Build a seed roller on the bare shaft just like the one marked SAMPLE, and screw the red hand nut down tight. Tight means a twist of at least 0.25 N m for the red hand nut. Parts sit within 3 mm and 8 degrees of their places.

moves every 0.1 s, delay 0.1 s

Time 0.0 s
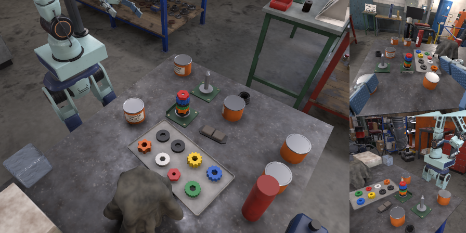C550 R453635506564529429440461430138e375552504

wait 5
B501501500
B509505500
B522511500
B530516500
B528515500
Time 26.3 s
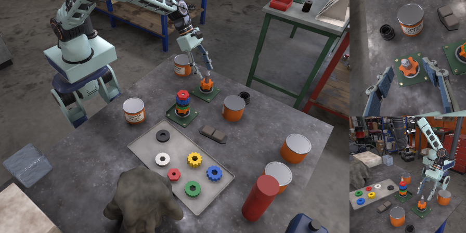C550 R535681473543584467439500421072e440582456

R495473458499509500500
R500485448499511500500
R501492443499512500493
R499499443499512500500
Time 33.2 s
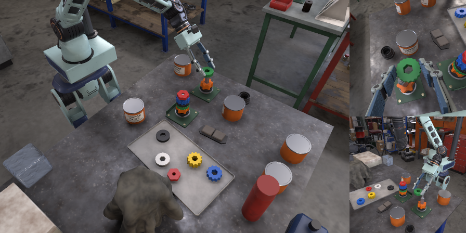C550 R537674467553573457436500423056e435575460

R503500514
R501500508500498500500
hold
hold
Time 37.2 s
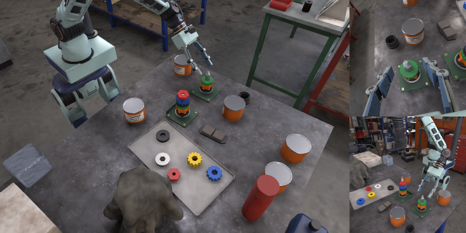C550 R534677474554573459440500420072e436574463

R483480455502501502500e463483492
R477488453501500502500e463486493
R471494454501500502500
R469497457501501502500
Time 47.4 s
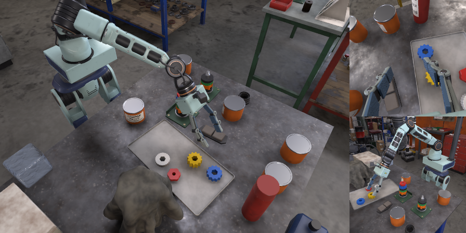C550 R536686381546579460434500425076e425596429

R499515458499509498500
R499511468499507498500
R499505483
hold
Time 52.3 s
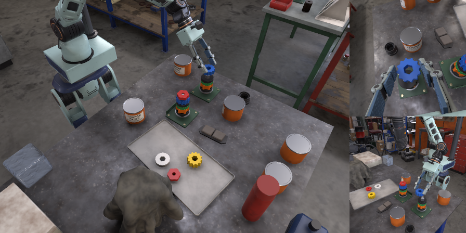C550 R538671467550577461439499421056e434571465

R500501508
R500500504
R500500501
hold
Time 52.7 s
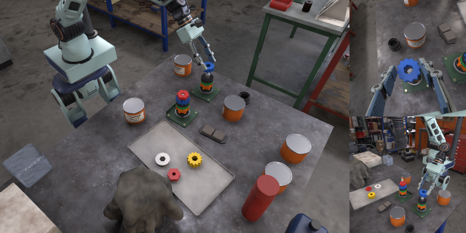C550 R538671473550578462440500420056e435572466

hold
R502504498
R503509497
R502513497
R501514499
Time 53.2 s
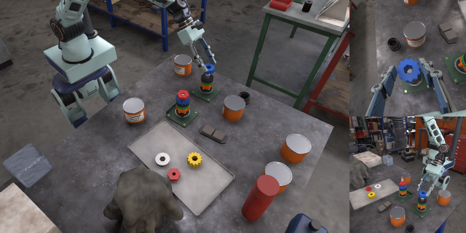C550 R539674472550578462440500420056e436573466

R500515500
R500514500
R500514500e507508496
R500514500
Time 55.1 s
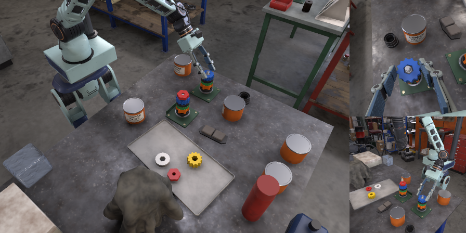C550 R539682472550577462440500420059e441577465

hold
R498498501
R491489506
R484480507500501500500
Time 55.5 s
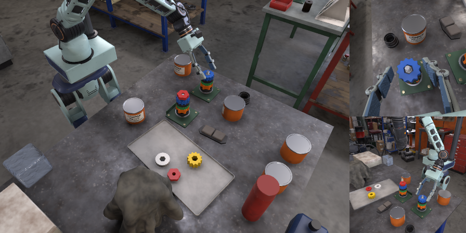C550 R539682472550577462440500420072e440577465

R480476492500504500500
R480480472501508501500
R484487456501510501500
R488493449500511501500
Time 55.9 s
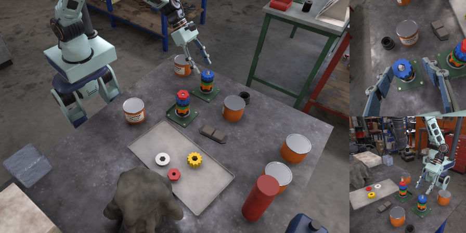C550 R531673468548578459435500424072e431569467

R490495447500512500500e491501487
R490496446500512500500
R490496447500511500500
R490497448500511500500
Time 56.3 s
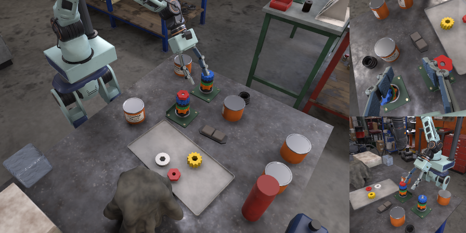C550 R526671446540578452423500436072e426568462

R489500448500512500500
R488503447500512501492
R487507447500512501500
R486511448500512500500e501512481
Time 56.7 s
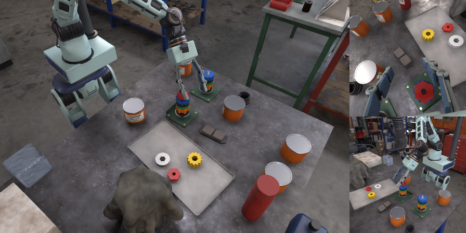C550 R522670423531579447413500450071e425570457

R485514451500512500500e501514480
R485517452500511500500
R485519453500511500500
R484521453500512500500
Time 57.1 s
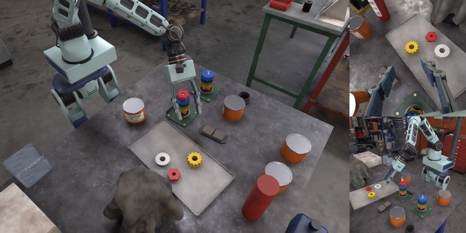C550 R516676401521579443406500466064e425576448

R484522454500511500500
R484522455500511500500
R484522454500511500500e505524479
R485521456500511499500e504525480
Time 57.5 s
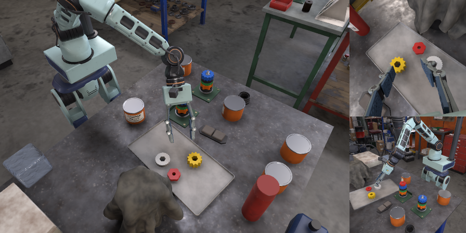C550 R509686381510580441401500483064e428585441

R487518463500509499500e504521485
R491512474499506500500e504516490
R496505487499503500500
hold
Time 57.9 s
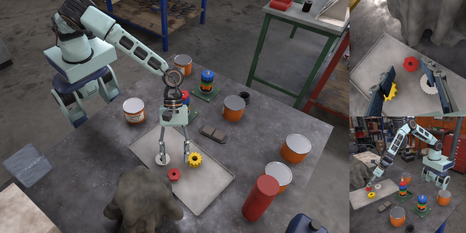C550 R504694365502580440400500496064e430595433

hold
R500500501
R500502499
R499510492
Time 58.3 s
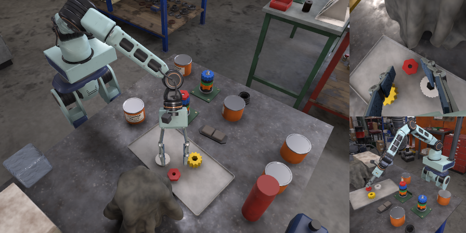C550 R503694364502580440400500497064e430595433

R499518486
R499523488
R500522494
R501520499
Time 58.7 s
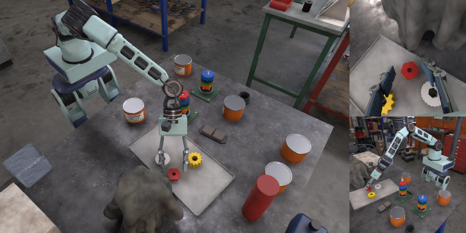C550 R503701359501580440400500497064e432600431

R500517500
R500511500
hold
hold
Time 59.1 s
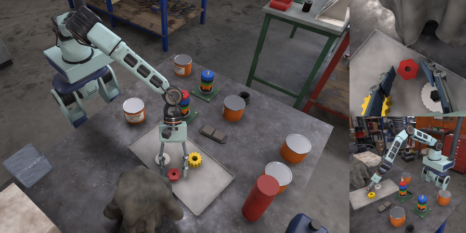C550 R503708359502580440400500497064e434604430

R500500500500500500475
hold
hold
hold
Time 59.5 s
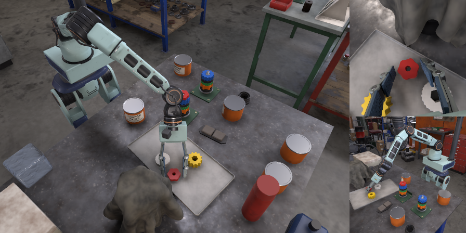C550 R503708359502580440400500497059e434604430

hold
hold
hold
hold
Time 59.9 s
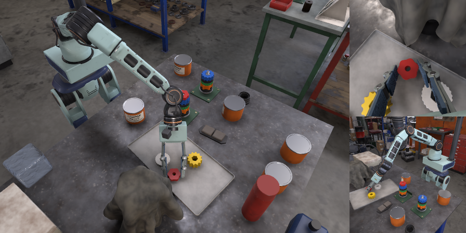C550 R503708359502580440400500497048e434604430

R500484501
R501468503500499500500
R505460515500495500500e487474508
R509463529500491500500
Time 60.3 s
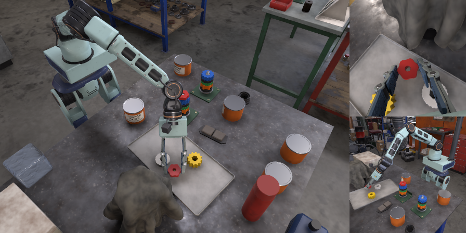C550 R504699360503580440400500495048e432600431

R512469539500487501500
R515473546500485501500
R516477548500484500500
R517477549501484500500e487476517
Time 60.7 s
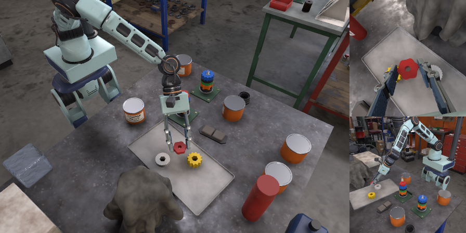C550 R509686378515579441403500476048e427586438

R516477548501484501500e487479515
R516478547501484501500e489481516
R516480548501484500500e490482516
R516482550500484500500e491484516
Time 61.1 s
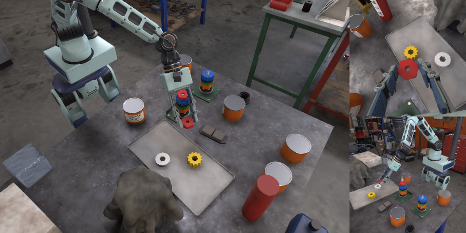C550 R516676399528580447412500453048e422576446

R516486550500484500500
R517489552500483500500
R517493552501483500500
R517496553501483500500
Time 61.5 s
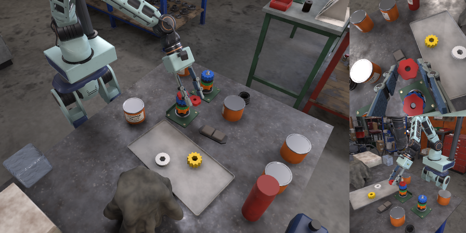C550 R522671421541579455426500433048e419570453

R517501553500483500500e503498505
R517503552500484500500
R517504552501484500500
R517505552501484500500
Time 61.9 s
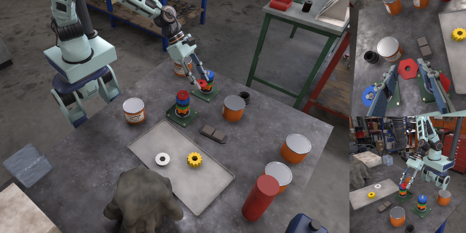C550 R530671444550580466445500417048e420569456

R516505551500484500500
R515504548500485500500
R512503538500488500500e510506499
R508502526500492500500
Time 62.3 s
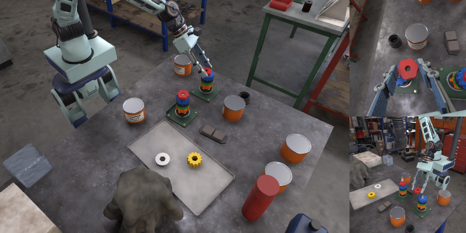C550 R536673465556580478465499406048e425570458

R504501515501495500500
R502501508
R501500503500499500500
R501500501
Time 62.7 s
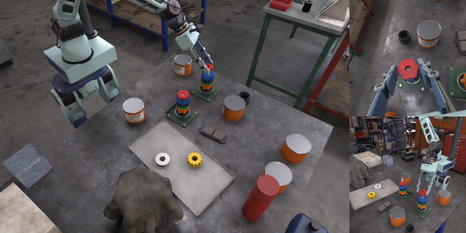C550 R538674471557580482471500404048e427571458

hold
hold
R501503500
R503506500
R503508500
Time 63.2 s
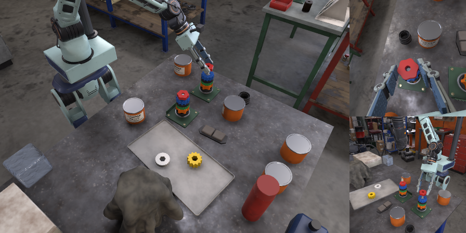C550 R538674471557580482471499404048e428572458

R501508501
R499509501
R499509500
hold
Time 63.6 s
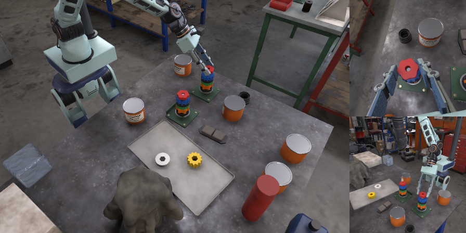C550 R539678472557580482471499404048e430573457

R500503500500499500500
hold
hold
R501500500
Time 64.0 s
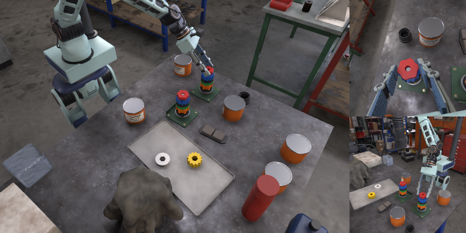C550 R539678471558580483472500404048e430573457

hold
hold
hold
R500500500
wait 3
R500500500500500500515
hold
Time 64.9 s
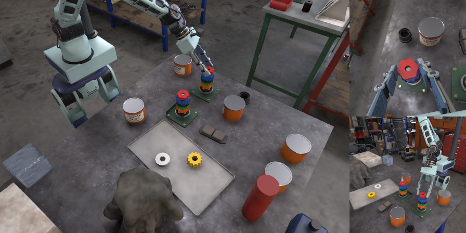C550 R539678471558580483472500404048e430573457

hold
hold
hold
R501501500501500503500
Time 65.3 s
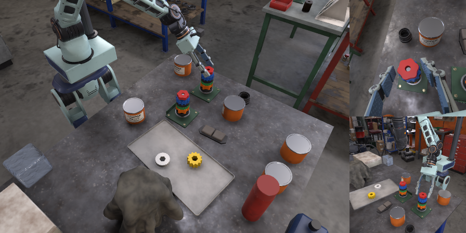C550 R539678471558580483472500404064e430573457

R501502499502501507500
R501502498503501511500
R501502499505500515500
R502501500506500516500
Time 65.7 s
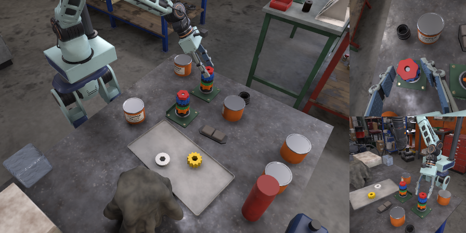C550 R539679471550585484471499404064e432577454

R502500500505500517500
R502500500505500517500
R501500500505500516500
R501500500505500515500
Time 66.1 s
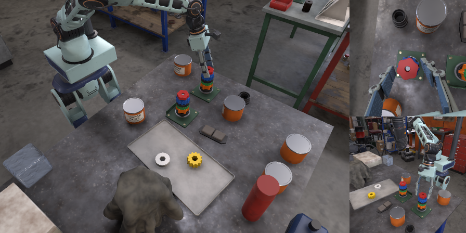C550 R540679471527596492471500404064e441587450

R501500500505500515500
R501500500504500512500
R501501500502500508500
R500500500501500505500
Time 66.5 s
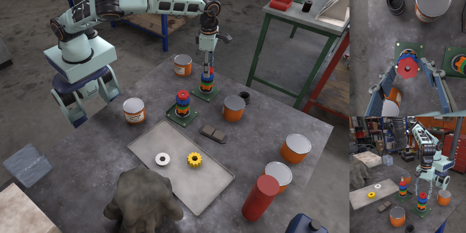C550 R541679471506600499471501404064e451597452

R500500499500500503500
R500500499500500502500
hold
hold
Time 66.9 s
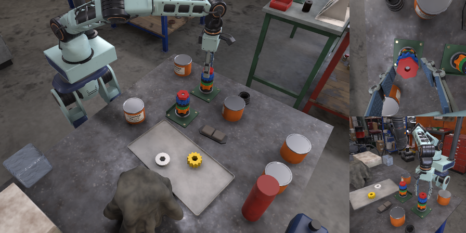C550 R540679471500600500471500404064e454600454

R500500500500500500476
hold
R501500500
hold
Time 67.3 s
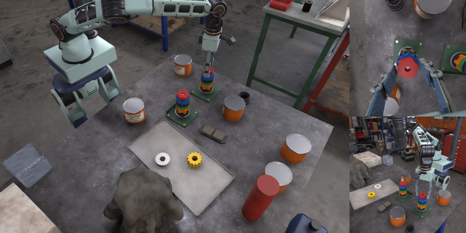C550 R541679471500600500471500404051e455600454

hold
hold
hold
R500500500500514500500
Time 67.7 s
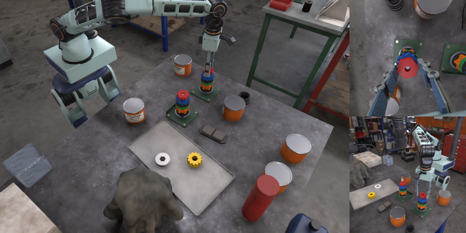C550 R541678471500600500471500404048e455600454

R500500500500536500500
R500500500500550500500
R501500500500553500500e500494507
R501500500500553500500
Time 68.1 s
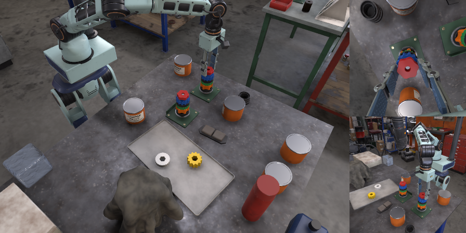C550 R541679471500600500426500433048e454597457

R501500500500554500500
R501500500500553500500
R501500500500554500500
R501500500500553500500
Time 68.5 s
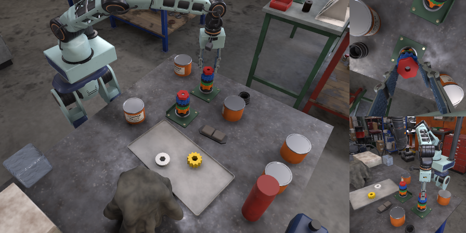C550 R540679471500600500400500507048e454594460

R501500500501554500500e500495507
R501500500501554500500
R501500500501553500500
R501500500501553500500
